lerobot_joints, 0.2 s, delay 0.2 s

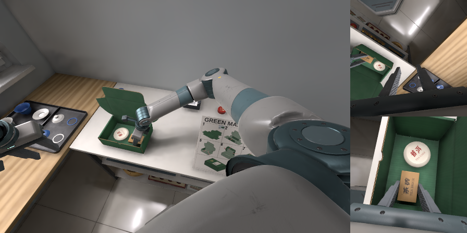R joints 65 31 -103 95 52 -50 -145, 605 -91 21, 25 24 -94, 69 -73 0, 55. L joints 88 49 -94 125 -109 83 -102, 559 220 296, 26 0 -97, 0 100 0, 50. Torso joints 826. Base. Head -33 52. Camera 119 -41 785, 52 -34 -78, -55 -84 0
{"right_j1.pos": 64.7, "right_j2.pos": 30.9, "right_j3.pos": -103.5, "right_j4.pos": 94.8, "right_j5.pos": 51.7, "right_j6.pos": -49.7, "right_j7.pos": -145.0, "right_grip.pos": 43, "left_j1.pos": 88.4, "left_j2.pos": 48.5, "left_j3.pos": -93.9, "left_j4.pos": 125.1, "left_j5.pos": -108.8, "left_j6.pos": 83.0, "left_j7.pos": -102.1, "left_grip.pos": 39, "t1.pos": 826.4, "forward.pos": 0.0, "left.pos": 0.0, "turn_left.pos": 0.0, "pan.pos": -33.1, "tilt.pos": 51.5}

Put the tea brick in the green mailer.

{"right_j1.pos": 64.7, "right_j2.pos": 30.9, "right_j3.pos": -103.5, "right_j4.pos": 94.7, "right_j5.pos": 51.6, "right_j6.pos": -49.7, "right_j7.pos": -145.0, "right_grip.pos": 70, "left_j1.pos": 88.4, "left_j2.pos": 48.5, "left_j3.pos": -93.9, "left_j4.pos": 125.1, "left_j5.pos": -108.8, "left_j6.pos": 83.0, "left_j7.pos": -102.1, "left_grip.pos": 39, "t1.pos": 826.3, "forward.pos": 0.0, "left.pos": 0.1, "turn_left.pos": 0.0, "pan.pos": -33.0, "tilt.pos": 51.5}
